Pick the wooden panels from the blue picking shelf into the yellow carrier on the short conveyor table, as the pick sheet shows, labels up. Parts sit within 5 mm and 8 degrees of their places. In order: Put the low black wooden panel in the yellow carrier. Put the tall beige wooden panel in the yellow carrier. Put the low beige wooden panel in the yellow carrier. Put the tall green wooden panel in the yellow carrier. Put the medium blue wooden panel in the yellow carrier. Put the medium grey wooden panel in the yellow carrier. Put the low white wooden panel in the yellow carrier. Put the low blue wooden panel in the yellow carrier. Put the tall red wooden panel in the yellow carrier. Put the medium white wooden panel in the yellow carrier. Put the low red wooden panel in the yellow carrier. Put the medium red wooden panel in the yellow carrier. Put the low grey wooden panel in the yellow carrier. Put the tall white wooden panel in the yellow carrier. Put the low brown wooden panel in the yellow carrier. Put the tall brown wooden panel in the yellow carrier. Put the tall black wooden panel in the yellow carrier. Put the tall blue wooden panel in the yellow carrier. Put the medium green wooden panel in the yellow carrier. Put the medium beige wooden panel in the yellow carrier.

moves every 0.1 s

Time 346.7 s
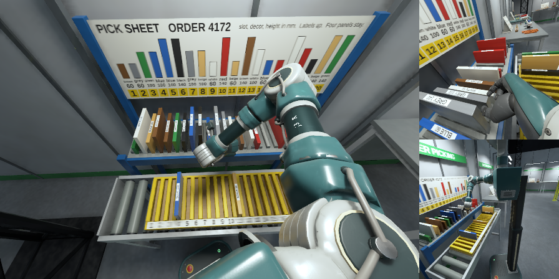C552 R522644360495567574600501505014t515526624i515568626m506544574r490540566l479539559e552557332 E474552

hold
hold
R499499499
hold
R499498499
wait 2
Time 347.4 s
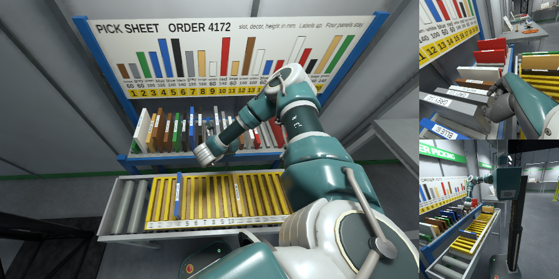C552 R522644360495567574600501505014t515526624i515568626m506544574r490540566l479539559e552557332 E474552

hold
Rt500504500i500494500
hold
Rt500504500
Rt501500500i500497499
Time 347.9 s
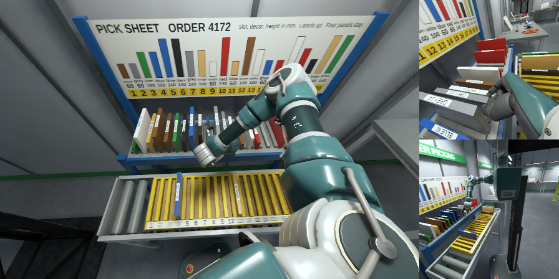C552 R522644360495567574600501505008t515530624i515562626m506544574r490540566l479539559e552557332 E474552

Rt501507498i502491497m500500499r500500499l500500499
R499499499t501515495i503483494m500500497r500500497l500500498
Rt502523492i504477491l501500497
Rt503527490i505474488m500500497r500500497
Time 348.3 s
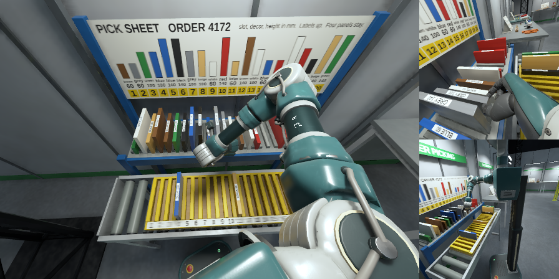C552 R522644360496567574600501505005t515531624i516559625m506544571r490540563l479539557e552557332 E474552

Rt503526490i505475489m500500497r500500497l501501497
Rt503524491i505477490m500500497
Rt502520493i503480492m500500497r500500497l500500498
Rt502516495i503484494m500500497r500500497l500500498
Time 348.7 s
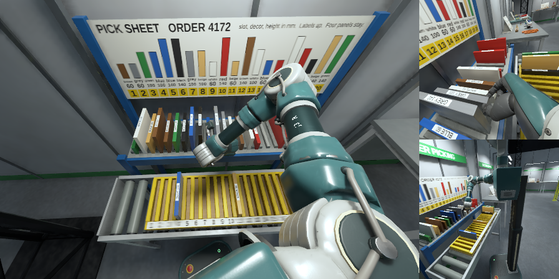C552 R522644360496567574600501505005t515532624i516559625m506544568r490540560l479539554e552557332 E474552

R500499494499500500500t501512496i502487495m500500497l500500498
R500499486497500500500t501509498i502490497m500500497r500501497l500501498
R500499477494500500500t501507498i501493498m500500497l500501498
R500499469489500499500t501506498i501494498
